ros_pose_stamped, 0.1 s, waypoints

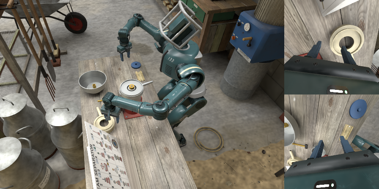R 369 -239 925, -1 1 -100, -87 -50 0, 54. L 557 238 810, 1 0 -100, 87 -49 1, 65. Base. Camera 564 994 1854, -18 -65 -74, -97 25 1
right_pose: {position: {x: 0.3687, y: -0.2388, z: 0.9247}, orientation: {x: -0.866, y: 0.500, z: 0.005, w: 0.002}}
right_gripper: {position: 0.0542}
left_pose: {position: {x: 0.5575, y: 0.2376, z: 0.8098}, orientation: {x: 0.864, y: 0.503, z: 0.006, w: 0.005}}
left_gripper: {position: 0.0650}
base: {forward: 0.0000, left: 0.0000, turn_left: 0.000}

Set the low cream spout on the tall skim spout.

right_pose: {position: {x: 0.3693, y: -0.2383, z: 0.9248}, orientation: {x: -0.866, y: 0.500, z: 0.005, w: 0.002}}
left_pose: {position: {x: 0.5716, y: 0.2410, z: 0.8003}, orientation: {x: 0.902, y: 0.431, z: 0.002, w: 0.003}}
base: {forward: 0.0004, left: -0.0005, turn_left: 0.000}
